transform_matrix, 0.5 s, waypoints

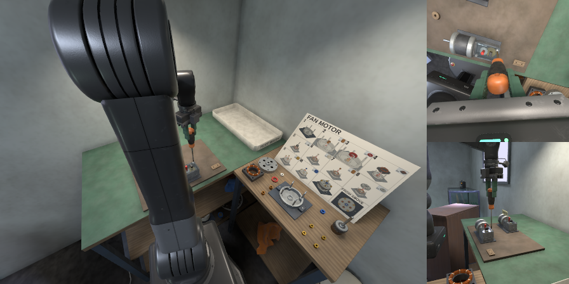R 445 -122 1106, 0 0 -100, 54 -84 0, 31. Camera -90 -30 1528, 71 -26 -66, -35 -94 0
matrix: 0.844 0.537 -0.001 0.445 0.537 -0.844 0.002 -0.122 0.000 -0.002 -1.000 1.106; gripper: 0.031

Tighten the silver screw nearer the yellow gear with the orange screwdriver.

matrix: -0.205 0.979 0.001 0.448 0.979 0.205 0.002 -0.121 0.002 0.001 -1.000 1.107; gripper: 0.000
